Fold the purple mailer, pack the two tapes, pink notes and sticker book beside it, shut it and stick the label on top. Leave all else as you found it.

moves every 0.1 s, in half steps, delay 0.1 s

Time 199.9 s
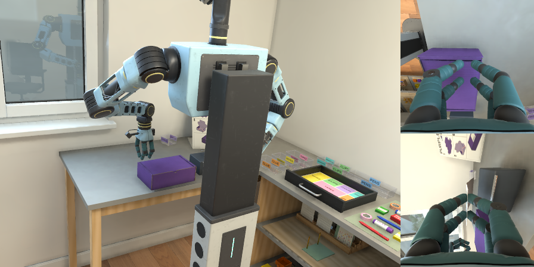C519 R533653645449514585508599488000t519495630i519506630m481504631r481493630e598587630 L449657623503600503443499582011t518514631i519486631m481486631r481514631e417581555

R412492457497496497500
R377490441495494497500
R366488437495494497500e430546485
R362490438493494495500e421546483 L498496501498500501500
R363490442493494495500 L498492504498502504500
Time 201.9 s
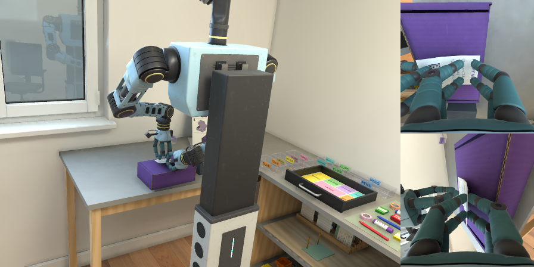C519 R481662621452550572528586458000t519495630i519506630m481504631r481493630e567603618 L469661637500600500444500583011t518514631i519486631m481486631r481514631e435584572

R499500498499500498500 L503534497
L500524497
R500500497 Lt500501500
Li500499500
hold
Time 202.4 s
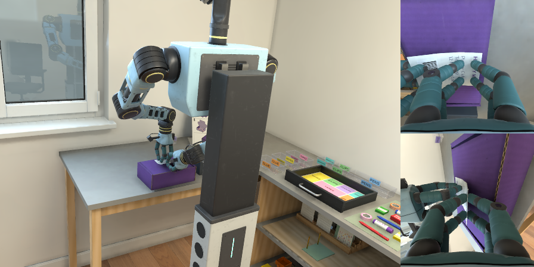C519 R481663621452553570530585457000t519495630i519506630m481504631r481493630e567603619 L470665638499600501444499583010t518513631i519487631m481487631r481514631e438585573

hold
Li500498501
Rt500506498i500492497m500491496r500509496 Lr500501501
R500496500t499500500i500501500m500500499r500501500
Rt500498500i500502500m500502500r500498500 Lt500502502
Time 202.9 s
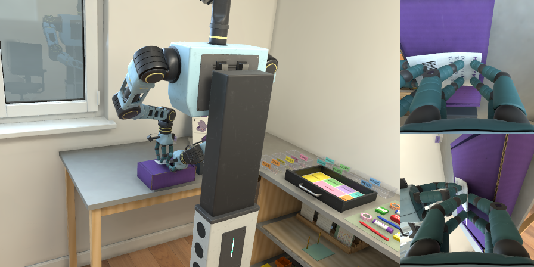C519 R481663621452553570530585457000t519494630i519506630m481504631r481493630e567603619 L470665638499600501444499583009t518513630i519487630m481487631r481513630e438585573

R500494500t500496500i500504500m500504500r500496500 Li500497502m500498501
Rt500490500i500508500m500511500r500490500 Lt500503502r500502502
R502494499t500490500i500509500m500512500r500492500
R503494495t500493500i500507500m500512499
R508496488i500503500m500508499 Lt500504502
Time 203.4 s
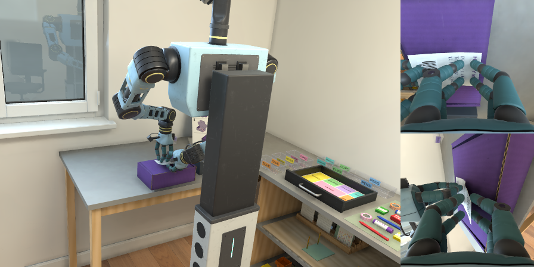C519 R481662622452553570530585456011t519486631i519513631m481514631r481486631e567603619 L470665638499600501444499583009t519512631i519487631m481487631r481513631e438585573

R512498480 Li500496501r500503502
R515498474 Lm500498501
R517498470m500501499 Lt500506502r500504502
R518498469m500500499 Lr500506502
R519498466 Lt500508502
